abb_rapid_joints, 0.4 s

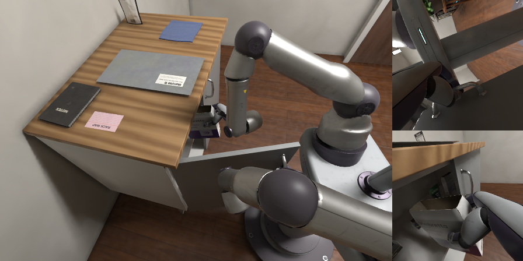R joints 5 53 127 55 -72 49, 468 -376 732, 71 -8 -70, -15 -99 -3, 48, tips 17 22 136, 26 86 138, 5 86 137, -15 86 134. L joints -25 74 98 40 74 126, 206 -104 741, -45 -84 -31, 88 -48 2, 0, tips 16 -52 133, 23 -59 138, 6 -56 137, -12 -52 134. Camera 490 177 1457, 3 -56 -82, -100 5 -7
T_ROB_R: MoveAbsJ [4.7,53.4,126.9,55.1,-71.6,48.7], vmax, fine, tool0;
T_ROB_R: g_MoveTo 48.0;
T_ROB_R: Set_thumb [17.2,21.6,136.4];
T_ROB_R: Set_index [25.6,85.8,138.0];
T_ROB_R: Set_middle [5.5,86.2,137.4];
T_ROB_R: Set_ring [-15.0,86.4,133.8];
T_ROB_L: MoveAbsJ [-25.4,74.1,97.6,40.2,74.4,126.0], vmax, fine, tool0;
T_ROB_L: g_MoveTo 0.0;
T_ROB_L: Set_thumb [15.9,-52.3,133.0];
T_ROB_L: Set_index [23.1,-58.8,138.3];
T_ROB_L: Set_middle [5.5,-56.2,137.1];
T_ROB_L: Set_ring [-11.9,-52.4,134.0];

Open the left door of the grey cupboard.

T_ROB_R: MoveAbsJ [8.9,65.1,114.4,41.8,-76.1,52.1], vmax, fine, tool0;
T_ROB_R: g_MoveTo 33.0;
T_ROB_R: Set_thumb [20.6,53.4,126.6];
T_ROB_R: Set_index [24.6,65.7,134.0];
T_ROB_R: Set_middle [5.5,76.6,135.1];
T_ROB_R: Set_ring [-16.0,82.7,133.1];
T_ROB_L: MoveAbsJ [-25.4,74.1,97.5,40.1,74.6,126.0], vmax, fine, tool0;
T_ROB_L: Set_thumb [19.9,-74.1,121.7];
T_ROB_L: Set_index [21.0,-38.3,129.0];
T_ROB_L: Set_middle [5.5,-47.9,132.3];
T_ROB_L: Set_ring [-12.0,-52.3,134.0];
